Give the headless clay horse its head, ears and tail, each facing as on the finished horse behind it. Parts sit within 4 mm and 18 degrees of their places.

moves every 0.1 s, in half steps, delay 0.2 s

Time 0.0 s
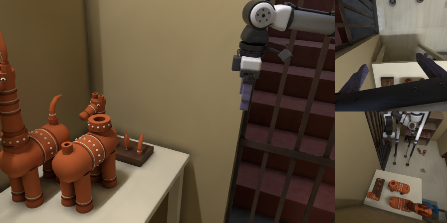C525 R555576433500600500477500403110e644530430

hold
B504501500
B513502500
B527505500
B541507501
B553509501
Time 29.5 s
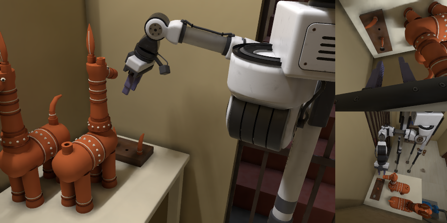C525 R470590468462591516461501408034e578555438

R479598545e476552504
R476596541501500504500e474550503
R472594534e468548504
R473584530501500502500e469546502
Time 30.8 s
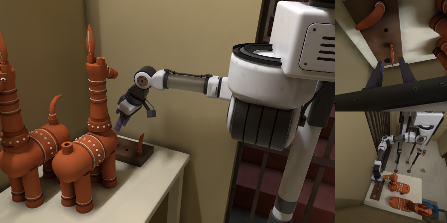C525 R460628483460590517462500408034e567573440

R478548510
R472560511500504500500
R472560513
R476552510e471520499
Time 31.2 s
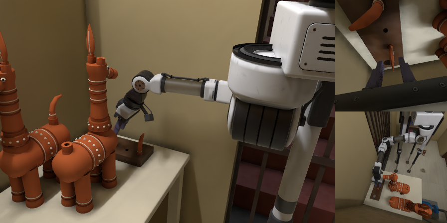C525 R457636485460590517461500408034e562578440

R483540506e477512500
R487530505e485512498
R493516504e492506500
hold
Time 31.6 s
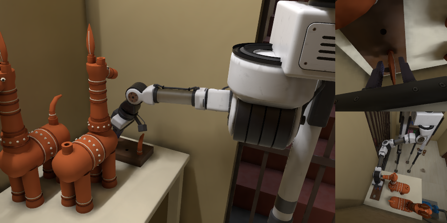C525 R452646486460590518460500408034e557581439

hold
R500498500500500500473
R500500500
hold
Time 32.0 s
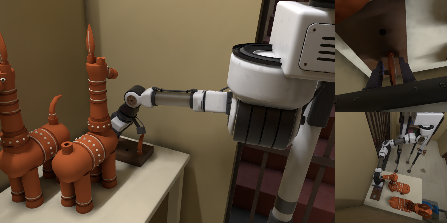C525 R452647487460590518460500408034e556581440

hold
hold
hold
hold
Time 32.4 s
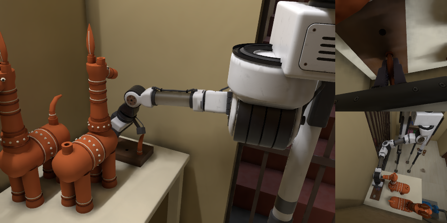C525 R452647487460590518460500408011e556581440

R500500500500500500495
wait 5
R500482500
R500462500
R500444500
R502438499
R500444500e506472507
R500456500e502472508
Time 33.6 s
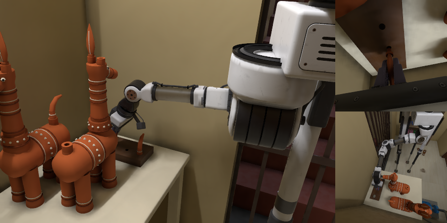C525 R452639487460590518460500408011e558577441

R500478500
hold
hold
R504480501
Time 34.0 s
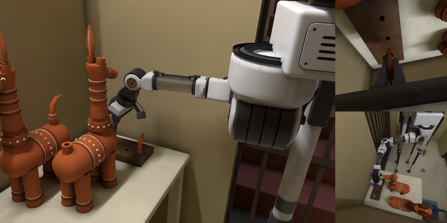C525 R452631487460590518460500409011e558574442

R511456503
R523428510
R532414512e528456503
R541404506e535448501
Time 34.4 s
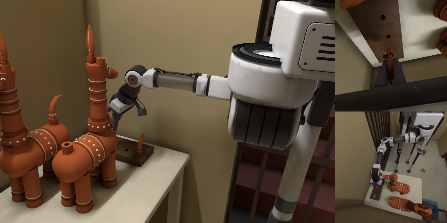C525 R453626487460590518460500409011e561570442

R544404495e544454495
R545404482e542454493
R542404473e541454491
R538406463e539452490
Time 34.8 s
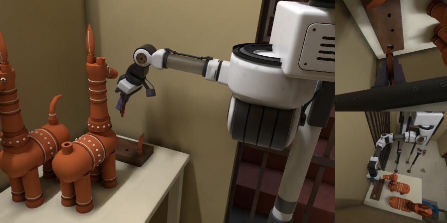C525 R461606488460590518460500409011e569561441

R536408456
R531410451
R527412445
R522412443e526450487
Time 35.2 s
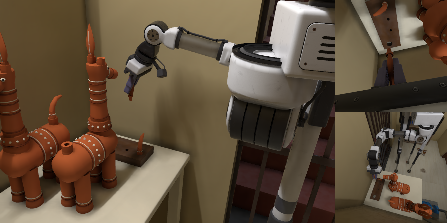C525 R469587480460590518459500409011e577552439

R519412439498502501500
R512412435
R508416434
R499416432499500498500e496442493
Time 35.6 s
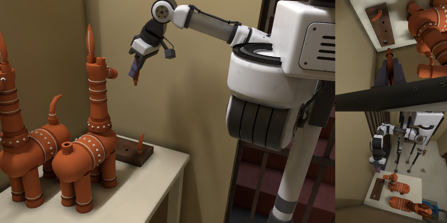C525 R474569468460590518459500409011e581542436

R491416432e488438495
R480418431e477438498
R468422434e466444503
R452428440e448440505
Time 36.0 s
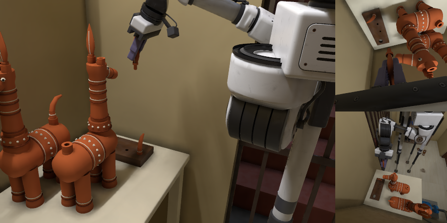C525 R473551454460590519458500409011e579530435

R434438451e432442509
R421464467500502500500e426454511
R422490485e429472512
R442514499e451494511
